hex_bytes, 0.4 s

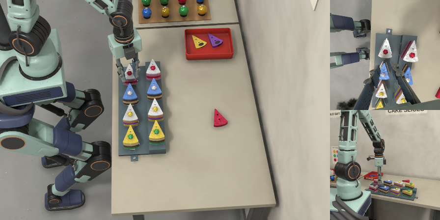R -148 1267 1044, 0 100 -1, 92 0 40, 33. Base. Camera 1365, -1 82 57, 100 2 0

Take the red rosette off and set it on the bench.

9DB8BA7FA800800800C1F800800800
